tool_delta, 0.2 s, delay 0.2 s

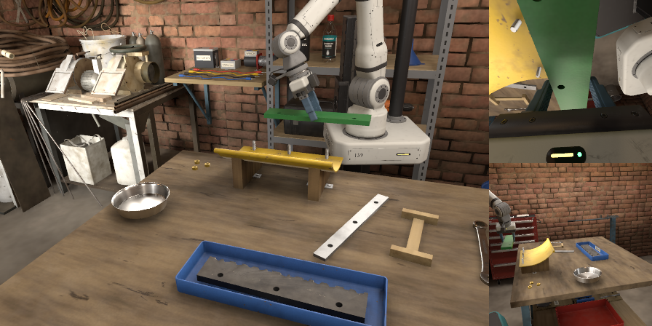R 203 360 1102, 40 91 -16, 37 0 93, 60. Base. Camera 529, -2 43 90, 100 4 0

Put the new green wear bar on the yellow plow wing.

R519477491500500500484 B500500500
